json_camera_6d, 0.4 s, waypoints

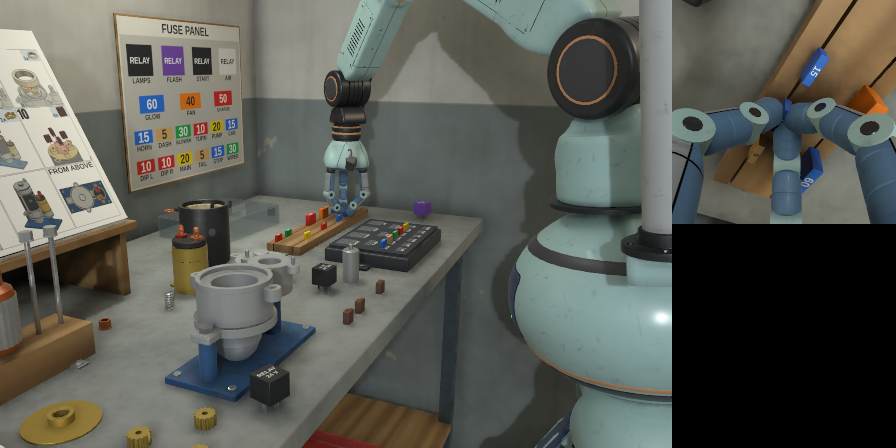R 20 -30 1273, -1 96 27, -91 -12 40, 0, tips 0 -9 145, 4 6 143, -5 6 144. Base. Camera 329, 0 -97 -26
{"arm": {"position": [0.020, -0.030, 1.273], "rotation": [-0.414, 0.237, -0.879, -0.910, -0.120, 0.396], "gripper": 0.000, "thumb": [0.000, -0.009, 0.145], "index": [0.004, 0.006, 0.143], "middle": [-0.005, 0.006, 0.144]}, "base": [0.000, 0.000, 0.000]}

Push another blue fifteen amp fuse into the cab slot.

{"arm": {"position": [0.021, -0.045, 1.268], "rotation": [-0.414, 0.237, -0.879, -0.910, -0.120, 0.396], "gripper": 0.044, "thumb": [0.000, 0.024, 0.119], "index": [-0.029, -0.016, 0.106], "middle": [0.029, -0.017, 0.105]}, "base": [0.000, 0.000, 0.000]}
